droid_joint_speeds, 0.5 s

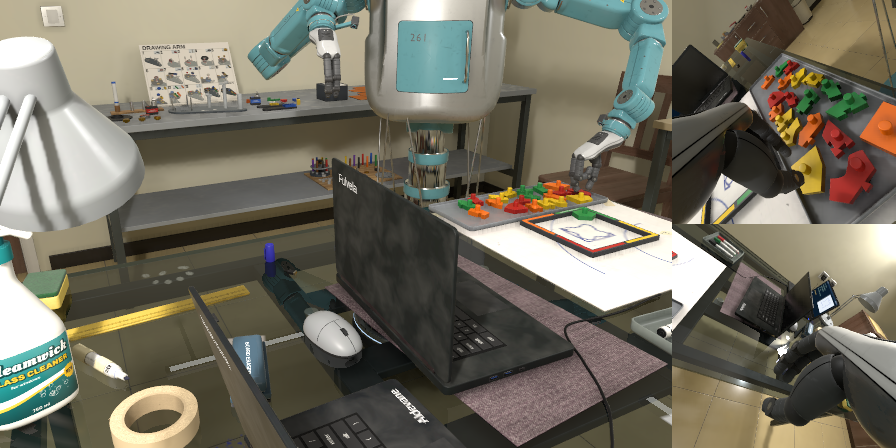R joints 36 46 -24 131 46 -94 33, 439 -230 290, 0 0 -100, 97 26 0, 31, tips 15 24 124, 24 70 125, 6 70 125. L joints 11 79 -50 97 119 -28 -79, 322 386 49, 0 0 -100, -53 85 0, 12, tips 15 -28 125, 15 -66 126, 6 -44 74. Torso joints 363. Base. Camera 1711 6 469, -91 -16 -37, -17 99 -1

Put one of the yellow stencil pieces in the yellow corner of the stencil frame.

[0.00, 0.00, 0.00, 0.00, 0.00, 0.00, 0.00, 0.67, 0.000, 0.000, 0.000, 0.000, 0.000, 0.000, 0.000, 0.000, 0.000, -0.04, -0.02, 0.01, -0.02, 0.04, 0.01, -0.09, 0.92, 0.000, -0.010, 0.000, 0.000, 0.011, 0.000, 0.000, 0.000, 0.000, 0.000, 0.000, 0.000, 0.000]
